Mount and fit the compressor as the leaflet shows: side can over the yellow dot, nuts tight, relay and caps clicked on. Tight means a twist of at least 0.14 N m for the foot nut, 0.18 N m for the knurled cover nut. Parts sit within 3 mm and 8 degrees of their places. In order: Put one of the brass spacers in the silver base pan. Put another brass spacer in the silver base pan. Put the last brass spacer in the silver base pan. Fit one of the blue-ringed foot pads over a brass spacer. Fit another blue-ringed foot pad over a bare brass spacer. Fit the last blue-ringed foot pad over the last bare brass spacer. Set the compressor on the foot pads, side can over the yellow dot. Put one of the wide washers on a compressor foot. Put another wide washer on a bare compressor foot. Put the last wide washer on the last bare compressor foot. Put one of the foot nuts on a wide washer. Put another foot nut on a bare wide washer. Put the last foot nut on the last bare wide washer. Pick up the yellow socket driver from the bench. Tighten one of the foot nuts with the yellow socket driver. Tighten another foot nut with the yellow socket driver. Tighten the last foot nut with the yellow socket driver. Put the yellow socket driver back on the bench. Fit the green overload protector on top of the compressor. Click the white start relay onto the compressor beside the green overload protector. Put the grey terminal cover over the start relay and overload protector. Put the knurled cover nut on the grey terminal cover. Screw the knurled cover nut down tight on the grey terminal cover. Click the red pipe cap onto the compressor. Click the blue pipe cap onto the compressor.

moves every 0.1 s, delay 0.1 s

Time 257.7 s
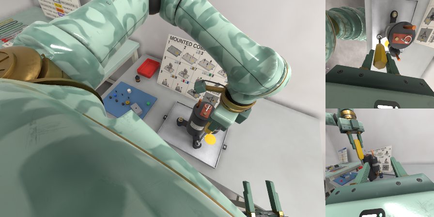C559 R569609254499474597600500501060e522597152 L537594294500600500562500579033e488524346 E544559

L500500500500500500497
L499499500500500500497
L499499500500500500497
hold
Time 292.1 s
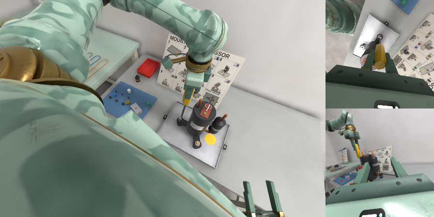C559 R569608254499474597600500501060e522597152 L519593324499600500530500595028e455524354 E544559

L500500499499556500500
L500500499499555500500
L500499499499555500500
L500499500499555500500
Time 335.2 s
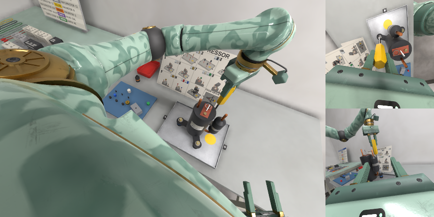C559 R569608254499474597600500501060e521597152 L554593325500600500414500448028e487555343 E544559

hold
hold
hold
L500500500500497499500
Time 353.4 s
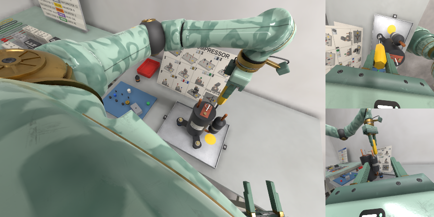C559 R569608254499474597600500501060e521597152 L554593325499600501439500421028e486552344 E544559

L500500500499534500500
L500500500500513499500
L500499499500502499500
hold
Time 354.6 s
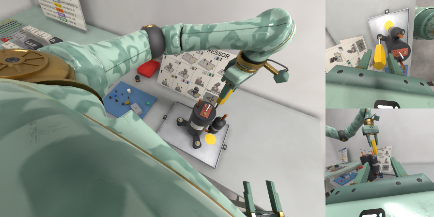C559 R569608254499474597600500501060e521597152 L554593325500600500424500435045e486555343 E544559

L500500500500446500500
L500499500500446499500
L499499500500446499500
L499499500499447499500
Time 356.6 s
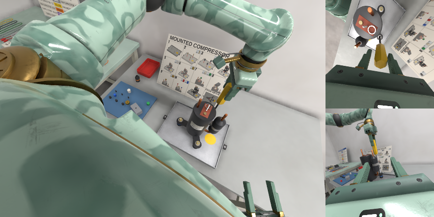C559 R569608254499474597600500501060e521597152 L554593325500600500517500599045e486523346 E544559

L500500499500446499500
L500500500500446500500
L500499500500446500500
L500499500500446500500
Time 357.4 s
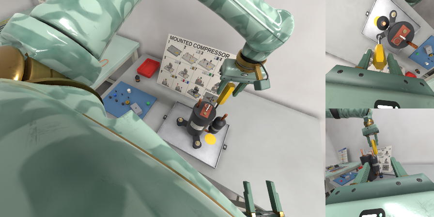C559 R569608254499474597600500501060e521597152 L554593325500600500400500508045e489509342 E544559

L500500500500450500500
L500499500500468500500
hold
L499500500500498500500
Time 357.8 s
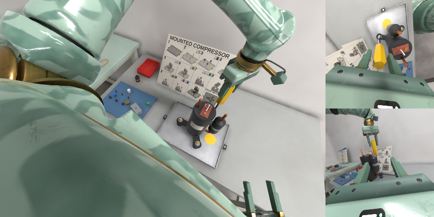C559 R569608254499474597600500501060e521597152 L554592325500600500412500452045e491504338 E544559

hold
L500500499500500500497
hold
L500499500500501500497
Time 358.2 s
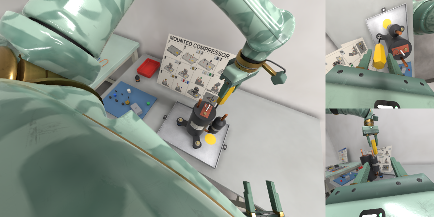C559 R569608254499474597600500501060e521597152 L554593325500600500413500451042e491503338 E544559

L500499500500501500497
L500500500500500500497
L500500500500500500497
L499500500501500500497
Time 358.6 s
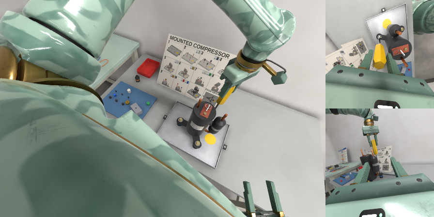C559 R569608254499474597600500501060e521597152 L554593325500600500412499452036e491504338 E544559

L499499500500500500497
L500499499500500500497
L500500500500500499497
L500500500500500500497
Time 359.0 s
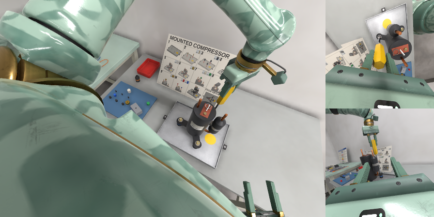C559 R569608254499474597600500501060e521597152 L554592324500600500412500452030e491503338 E544559

L500500500500500500497
L500499499500500500497
hold
L499499500500500500497
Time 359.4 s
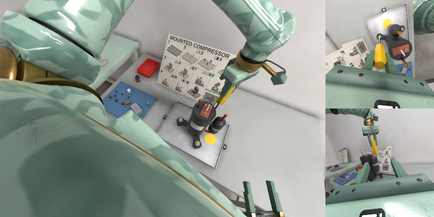C559 R569608254499474597600500501060e521597152 L554593325500600500412500452028e491503338 E544559

hold
L500499500500512500500
L500499499500532501500
L500499500500548501500
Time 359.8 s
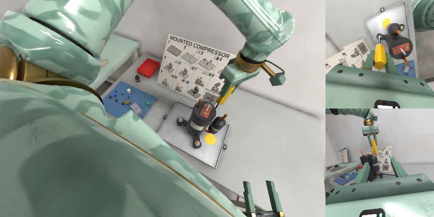C559 R569608254499474597600500501060e521597152 L554593325500600500407500463028e491504338 E544559

L499500500499553500500
L499500500499554500500
L500500499500554500500
L500500499500554501500
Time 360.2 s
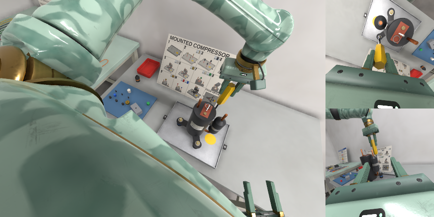C559 R569608254499474597600500501060e522597152 L554593325500600500407500538028e489511342 E544559

L500500499499554501500
L500499500499554500500
L500499500499554500500e498514504
L500499499500553500500
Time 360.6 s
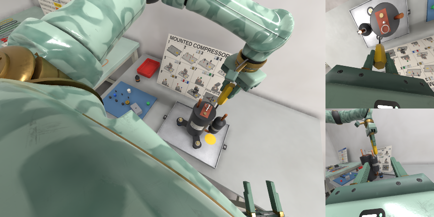C559 R569608254499474597600500501060e521597152 L554593325500600500461500592028e487519345 E544559

L500499499500554500500
L500499499500554500500
L500499500499554500500
L500499499499554500500
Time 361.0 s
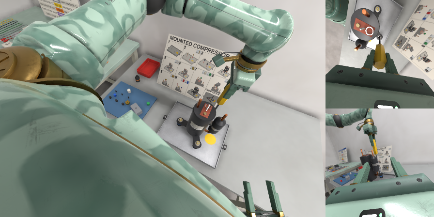C559 R569608254499474597600500501060e521597152 L554593325500600501538499593028e486525346 E544559

L500499499499554500500
L500500499500554500500
L500500499500554500500
L500499499500554500500
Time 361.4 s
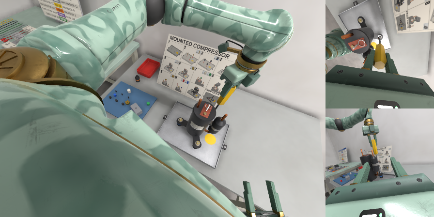C559 R569608254499474597600500501060e521597152 L554593325500600501592500538028e486531347 E544559

L500499499499554500500
L500499499499554500500
L500499499500553500500
L500499499500554500500
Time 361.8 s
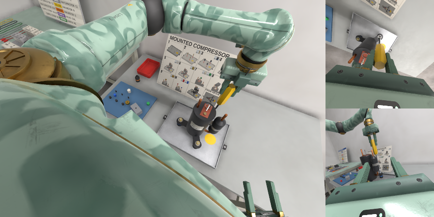C559 R569608254499474597600500501060e521597152 L554593325499600500592501462028e485538347 E544559

L500499500500554500500
L500499500499554500500
L500499500499554499500
L500500499499554499500
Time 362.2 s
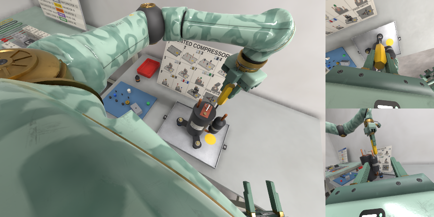C559 R569608254499474597600500501060e521597152 L554593325499600500538501408028e486544346 E544559

L500500499500553500500
L500500499500553500500
L500499500500554500500
L500499500499554500500
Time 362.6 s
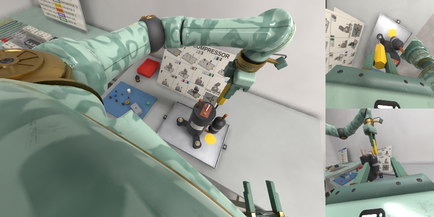C559 R569608254499474597600500501060e521597152 L554593325500600501462500407028e486550345 E544559

L500499500500554500500
L500499499500542500500
L500499499500521499500
hold
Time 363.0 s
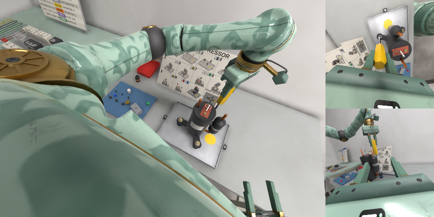C559 R569608254499474597600500501060e521597152 L554593325499600500413500450028e487555343 E544559

hold
L500499500500500500500
hold
hold
L500499499500500499517
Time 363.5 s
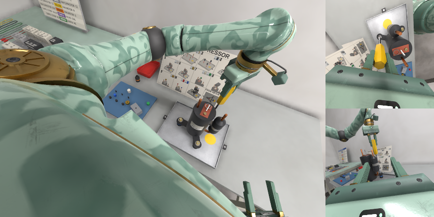C559 R569608254499474597600500501060e521597152 L554593325499600500412500452028e487555343 E544559

Le500504499
L500500500
hold
L500500500500488500500
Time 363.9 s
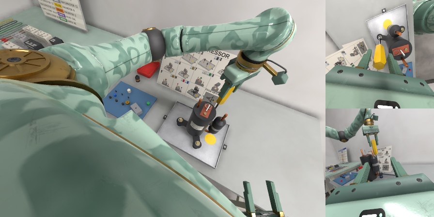C559 R569608254499474597600500501060e521597152 L554592325500600500412500452045e487556343 E544559

L499500499500467500500
L499499500500452500500
L500499500500447500500
L500499500500446500500
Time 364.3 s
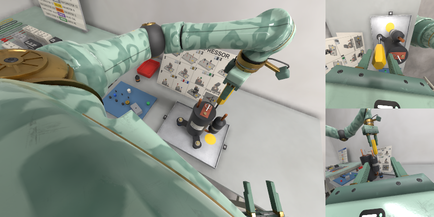C559 R569608254499474597600500501060e521597152 L554593324500600500438500421045e486553344 E544559

L500500500500446499500e498488504
L499500500500446499500
L499500500500446500500
L500499500500446500500
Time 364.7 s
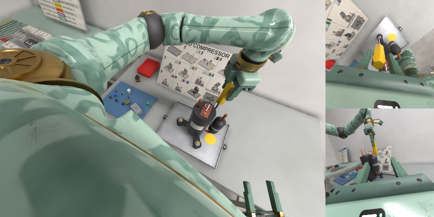C559 R569608254499474597600500501060e521597152 L554593325500600500512500401045e485546346 E544559

L500499500500446499500
L499499500500447499500
L499499500500447500500
L500500500499446500500
